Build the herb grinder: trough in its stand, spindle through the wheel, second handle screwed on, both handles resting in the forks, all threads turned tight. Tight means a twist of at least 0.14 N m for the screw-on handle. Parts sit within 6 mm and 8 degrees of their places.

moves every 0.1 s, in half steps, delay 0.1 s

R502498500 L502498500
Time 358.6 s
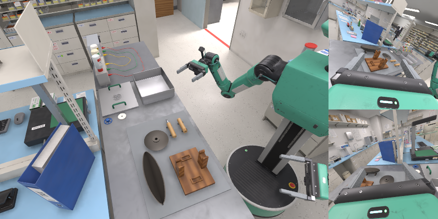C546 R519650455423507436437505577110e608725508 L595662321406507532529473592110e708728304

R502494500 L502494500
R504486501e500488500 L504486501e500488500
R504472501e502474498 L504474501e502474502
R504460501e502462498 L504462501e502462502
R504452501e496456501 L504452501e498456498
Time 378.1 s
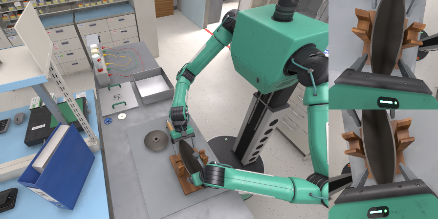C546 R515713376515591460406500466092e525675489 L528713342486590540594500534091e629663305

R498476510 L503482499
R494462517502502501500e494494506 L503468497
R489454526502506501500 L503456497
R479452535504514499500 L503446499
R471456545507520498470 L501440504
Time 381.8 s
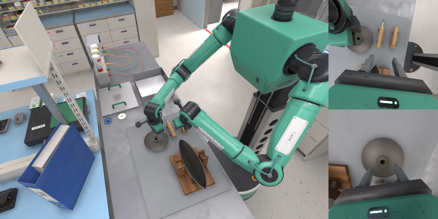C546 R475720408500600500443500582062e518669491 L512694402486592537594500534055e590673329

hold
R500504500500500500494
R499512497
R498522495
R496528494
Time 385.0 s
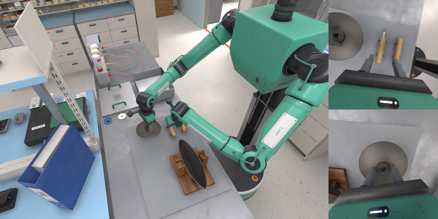C546 R462709416494600494443502582044e514665499 L502709419487592537594500534055e583677344

R469416550487500512500 L486534531
R473414550486500514500 L492524521
R478414547484500513500 L495516513e496506522
R482424544485500512500e501490545 L498510506
R486434539488500510500 L501504504
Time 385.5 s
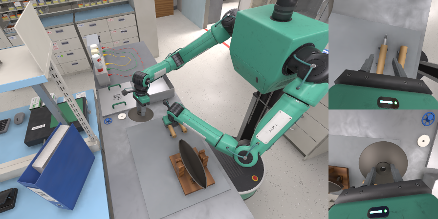C546 R453689429484597481443506582044e511660515 L498718427487592536594500534055e580679351

R490450528491500507500
R494462517494500506500
R499476508
R501484504
R504488501499500502500
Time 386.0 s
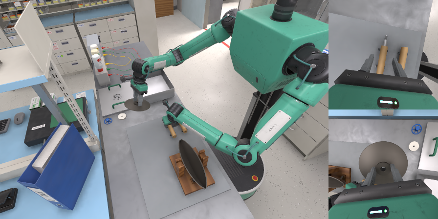C546 R450679436479594474442509581044e512659523 L497719427487592537594500534055e580679352

hold
hold
hold
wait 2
R506492496 L505498498
hold
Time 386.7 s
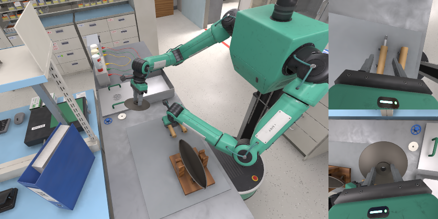C546 R450678436478594474442509581044e512659523 L497719427487592537594500534055e580679352

R505490498
hold
hold
L503504499500500500490
L502512501
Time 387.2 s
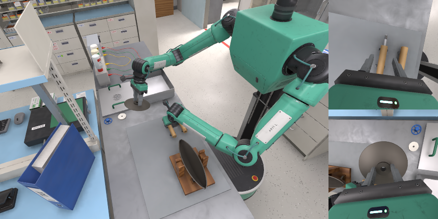C546 R450678436478594474442509581044e512659523 L497719427487592537594500534055e580679352

L502522505
L502530507
L502536507
L500536506
L502530507
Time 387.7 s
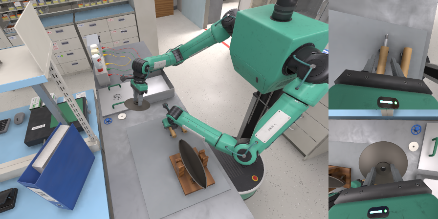C546 R450678436478594474442509581044e512659523 L497726429487592537594500534045e581680354

L502524505
L503516503
L502508501
L502502501
L503500499
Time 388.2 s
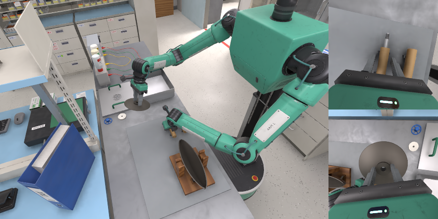C546 R450678436478594474442509581044e512659523 L496732430487592537594500534045e581681356

hold
L503498499500500500460
L503498499500502500460
L504498499500502500460
L504496499500500500475
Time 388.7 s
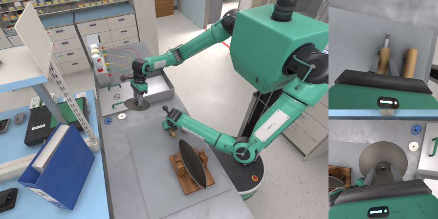C546 R450678436478594474442509581044e512659523 L496732430487592537594500533025e581681356

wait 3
L503498499
hold
hold
R504484499 L503488499502500501500
R504474499 L502478501
R504460501 L500462506508500503500
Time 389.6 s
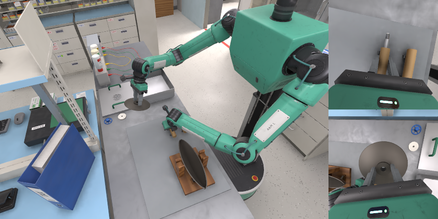C546 R450678436478594474442509581044e512659523 L496731430487592537594500533025e581681356

R504450501500500500500 L500448513513500505500
R502440501 L498432518519500507500e505502498
R504436501501500498500 L496422524524500509500
R504430501 L492418529530500511500
R504428501502500501500 L489418530534500512500
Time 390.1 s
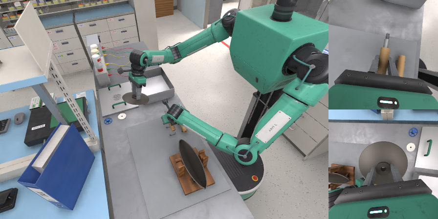C546 R450666437480595475442509581044e508654522 L495715434482584551594500534025e582681355

R506428502 L489424530536500513500
R509430505e475452506 L491428531536500513500
R516432508e473438526 L490436533536500513500
R521432512e479442529 L488438532537500516500
R528438512497500501500e486452527 L488442532538500514500
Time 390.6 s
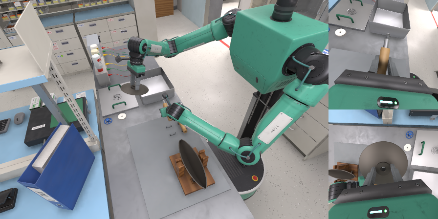C546 R452649438479595476442508581044e502643523 L491697443474562574594500533025e584684356

R532444512497500503500e491456531 L490444528538498514500
R538454514e493456536 L489448526538498514500
R543462516e497460537 L489450524536500513500
R549472518e503478533 L490454522536500513500
R553482519497500501500e509496527 L491458518538500514500
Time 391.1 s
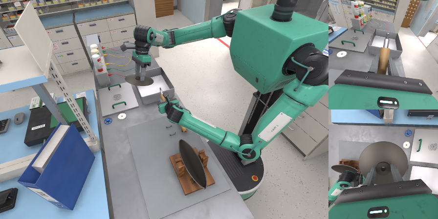C546 R460639442478594474442509581044e500632532 L487684450468531590594500533025e588688363

R555490518e513506524 L493462512538500514500
R555494518e512502526 L494468506536498513500
R556498516e511490534 L495472502536498513500
R554500515e510480536 L495474502538500514500
R548502515e512484532 L496474501538500514500
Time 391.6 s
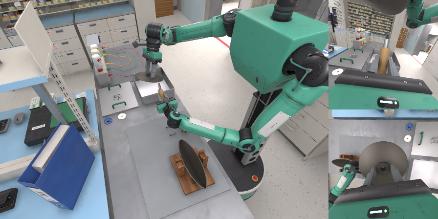C546 R474639447478594473442509581044e503631540 L484676453466496594594500534025e592691375

R544506514e511498521 L496474499536500513500
R535506510e509504516 L498478499532500512500e495498543
R528504506e507504511 L498480499528500512500e490496522
R519502505e505502508 L501484498520500509500e488494509
R515500501e503502503 L501488496513500505500e489494502
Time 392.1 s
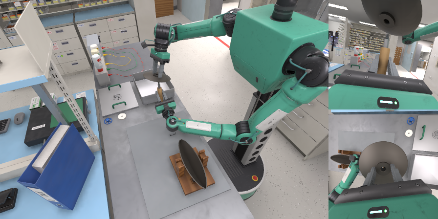C546 R482643450478594473442509581044e506630547 L483671453468466589594500534025e593692387

Re501500503 L503492499508500503500e491494497
R506492500 L503494499504500501500e491496490
Le492498493
R504492499
hold
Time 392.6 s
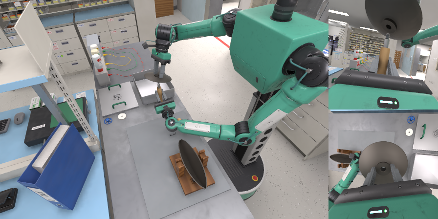C546 R483643450478594473442509581044e507631548 L482670452469461587594500534025e591691386

hold
R505492498503500499500
R505494498506500496500
R506496496512500491500
R504498495515500488500e480480474
R505498493518500485500e475464474
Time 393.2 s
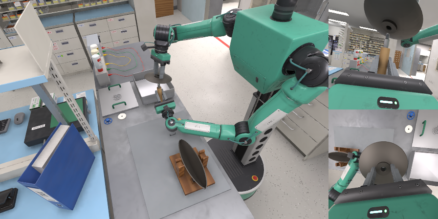C546 R483644450483596480442507581044e505630545 L482670453469461587594500534025e591691386

R505498493521500484500e474458473
R505500493521500484500e474458471
R504500495518500485500e479462475
R504502495512500490500e485470482
R503504497509500493500e491478490
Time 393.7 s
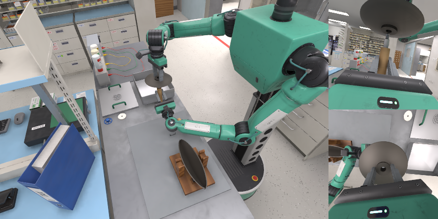C546 R483646449497600497443501582044e499621538 L482670452469461587594500534025e591691386

R505504498e495484496
R504502499503500499500e497488497
R504500499e499486504
R503498499e497484501
R503494497e497488497
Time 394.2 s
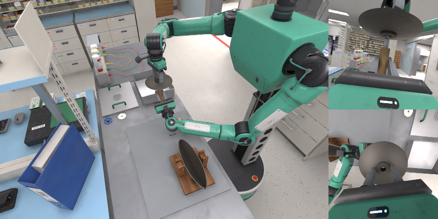C546 R483649448500600500443500582044e498617537 L482670453469461587594500534025e591691386

Re498496495
R505490498500500500500
R504492499
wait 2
R504496499
R504500499
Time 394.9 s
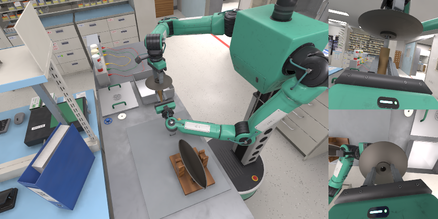C546 R483650448500600500443500582044e498616537 L482670453469461587594500534025e591691386

R504506499
R505510498
R505516498
R505518498
R504514499
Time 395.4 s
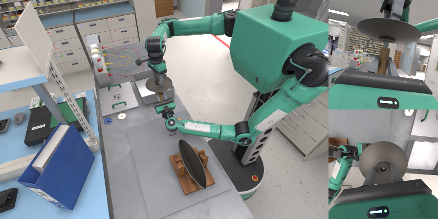C546 R483654448500600500443500582044e499617538 L482670452469461587594500534025e591691386

R504508499
R505502498
R505498498
hold
R505494498
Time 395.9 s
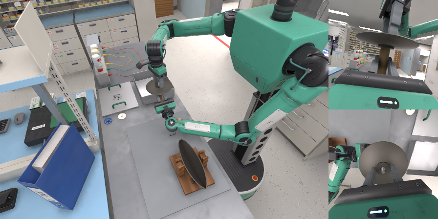C546 R483658448500600500443500582044e499619538 L482670452469461587594500534025e591691386

hold
hold
R504500499500500500514
hold
hold
hold
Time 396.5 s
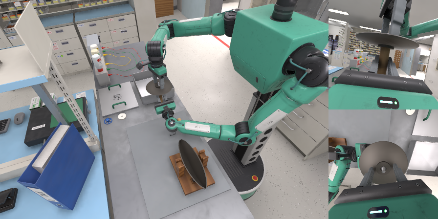C546 R483658448500600500443500582058e499619538 L482670452469462587594500534025e592691385

R504494499
R505486498
R509476499500498500500 L503492499
R516470502497494501500 L501492498
R530472506493490502500 L495492496
R543476509490484503500 L487492495
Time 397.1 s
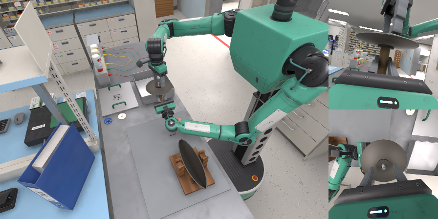C546 R484654449500600499442500581058e499618539 L482670452469462587594500534025e591691385

R557484512488480504500 L479492492
R567490514485476505500 L472492488
R574502514483472505500 L467488486
R574512514483470505500e531506550 L462488486
R567524509483468505494e532506552 L462490486
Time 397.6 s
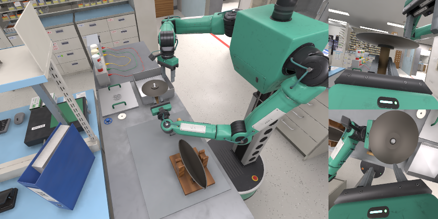C546 R498652452497599487427507568058e504618549 L475670450469462587594500534025e585688385

R554536503483468506500e533516548 L467494486
R542550496481468506500 L474492489
R531564492482468504500 L482492491
R523574489481470506500 L491492495
R518580485483470506500 L497492497
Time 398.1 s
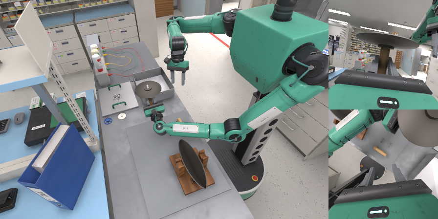C546 R510663453499596471410512542052e513623560 L467670447469462587594500534025e576683385

R515584482483468506500
R511586481481468506500
R511584483481470506500
R511584483481470506500
R510580478481470506500e510526497 L504492501502500501500
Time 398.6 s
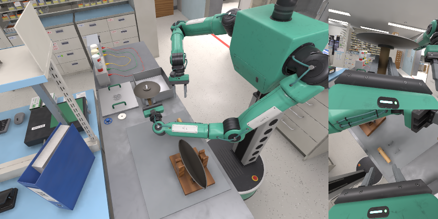C546 R513685449504590456402511513052e520632565 L466670446469462587594500534025e575682384

R509576476482468508500
R506572472482468508500
R505570470481470506500
R506564472483472506500
R505552474485474507500
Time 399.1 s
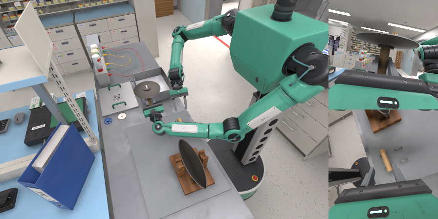C546 R514706442514582445402506484052e522640562 L466670447469461587594500534025e575682385

R503540480488480504500
R504528484490486503500
R503518491495490502500
R504508495
R503502497500498500500
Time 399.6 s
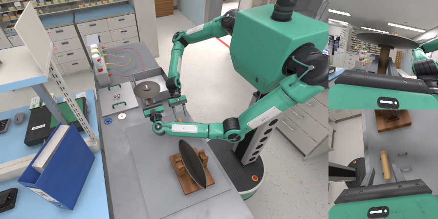C546 R514717438522577439406500467052e522646557 L466670447469461587594500534025e575682385

hold
hold
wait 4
L504490499
hold
hold
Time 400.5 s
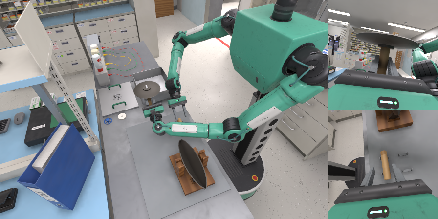C546 R514717437522577440406500466052e522647557 L466670447469461587594500534025e575682385

hold
R504504495499500502492
R503512491
R506522483
R508528477
R506534477
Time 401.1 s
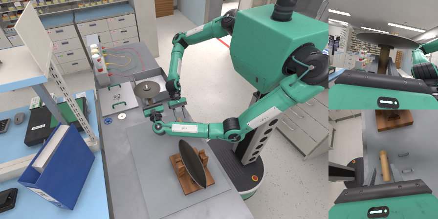C546 R514720436522576439406500466044e521649555 L466669447469461587594500534025e576682385

R506536477
R507532481
R507526486
R505516491
R505508493
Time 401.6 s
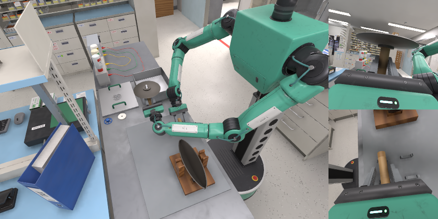C546 R515729431522576439406500466044e521655549 L466670447469461587594500534025e576682385

R503504497
hold
hold
R504496499500500500460
R504498499500500500460
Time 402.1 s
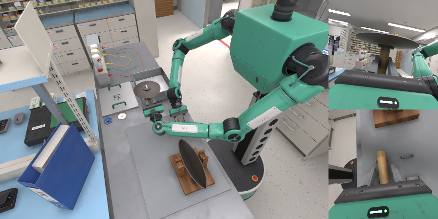C546 R515730430522576439406500466044e522656548 L466670447469461587594500534025e576682385

R503498497500500500464
hold
R503498499
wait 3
R504490499
R504480499501498503500
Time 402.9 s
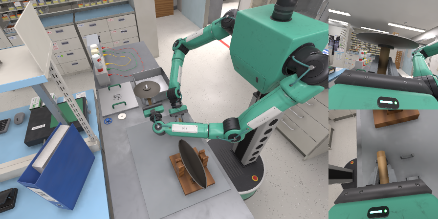C546 R515730430522576439406500466024e522656548 L466669447469461587594500534025e576682385

R502466501500496506500
R501456504501492509500
R500444506502486513500e483468511
R501438509502482518500e481462510
R500432513502478524500
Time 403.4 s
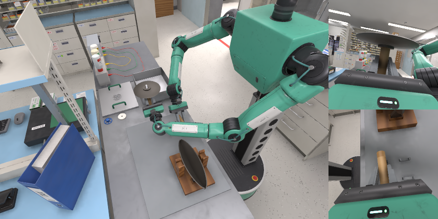C546 R515722431521578441408494461024e520651551 L466669447469461587594500534025e576682385

R500430513501476526500
R497430514503476527500
R497430514503474527500
R497428514502474529500
R500428513502474529500
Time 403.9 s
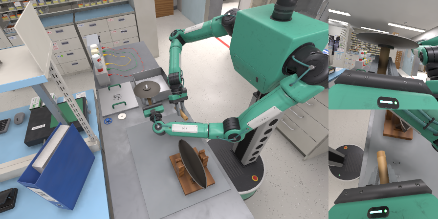C546 R514704435514583446422476442024e516641555 L466669447469461587594500534025e576682385

R500430513502474529500
R498430512502474529500
R497430514502474529500
R497428514502474529500
R498428512502474529500e490456509
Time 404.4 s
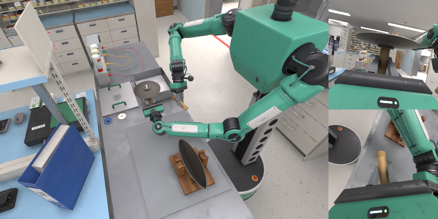C546 R512686439504587450446460426024e514631558 L466669447469461587594500534025e576682385

R498428512504474529500
R495428513504474529500
R491430514503474527500
R486432514503474527500
R484432515502476529500
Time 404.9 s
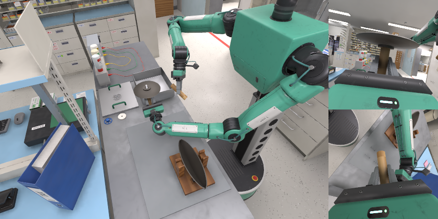C546 R510668443493587452477452415024e513621561 L466669447469461587594500534025e576682385

R479432516502476529500
R475434516502474529500
R473434516502474529500
R472434518502474529500
R473438516502474529500
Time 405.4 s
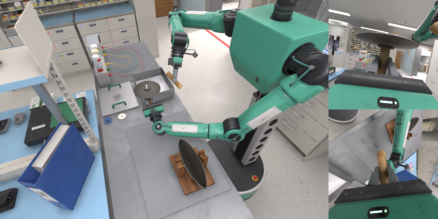C546 R503651447482585451509452413024e515612566 L466669447469461587594500534025e576682385

R470442512502474529500
R468452505502476529500
R463460502502476529500
R460472494502474529500e501490503
R455482488502474529500e497492497
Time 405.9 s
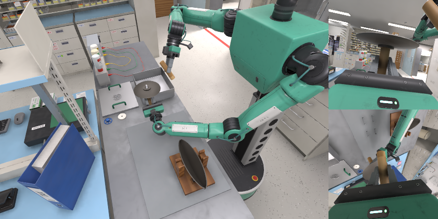C546 R494638450472581448540461417024e518607570 L466669447469461587594500534025e576682385

R454490485502474529500
R453494483501476528500
R452496480502476530500
R452498480502474530500
R452502480502474529500
